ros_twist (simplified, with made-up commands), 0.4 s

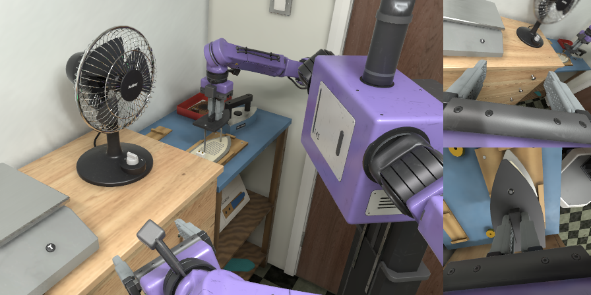R 317 -460 149, 0 0 -100, -77 63 0, 16. L 512 300 321, 35 -87 -36, -87 -44 22, 94. Base. Camera 495 757 775, -14 -84 -52, -99 13 5

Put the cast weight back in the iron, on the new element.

right_twist: {linear: {x: 0.001, y: 0.001, z: -0.016}, angular: {x: 0.00, y: 0.00, z: 0.00}}
right_gripper: {position: 0.000}
left_twist: {linear: {x: 0.000, y: 0.000, z: 0.000}, angular: {x: 0.00, y: 0.00, z: 0.00}}
left_gripper: {position: 0.094}
cmd_vel: {linear: {x: 0.000, y: 0.000}, angular: {z: 0.000}}
